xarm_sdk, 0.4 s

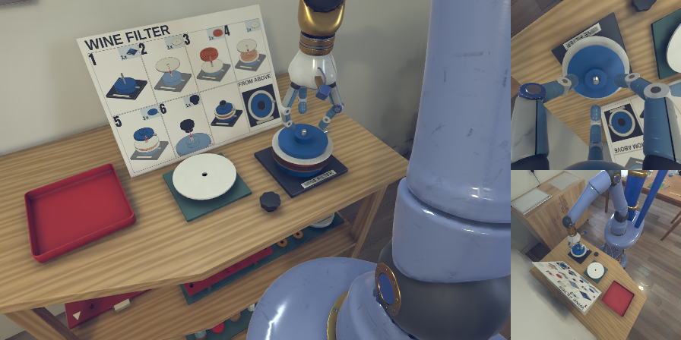R 420 -215 132, 1 0 -100, 92 40 1, 58, tips 0 -37 147, 32 18 146, -32 18 146. Base. Camera 64 228 526, 54 -46 -70, -65 -76 0
arm.set_servo_cartesian([420.3, -214.8, 131.7, 179.6, 0.1, 113.5])
arm.set_gripper_position(346)
arm.move_thumb(0.0, -36.9, 146.6)
arm.move_index(32.3, 18.4, 146.3)
arm.move_middle(-32.0, 18.1, 146.3)
base.move(0.0, 0.0, 0.0)

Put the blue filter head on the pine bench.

arm.set_servo_cartesian([419.1, -213.6, 98.5, 179.6, 0.0, 113.5])
arm.set_gripper_position(304)
arm.move_thumb(0.0, -31.4, 146.6)
arm.move_index(27.8, 15.9, 146.3)
arm.move_middle(-27.5, 15.6, 146.3)
base.move(0.2, 0.0, 0.0)
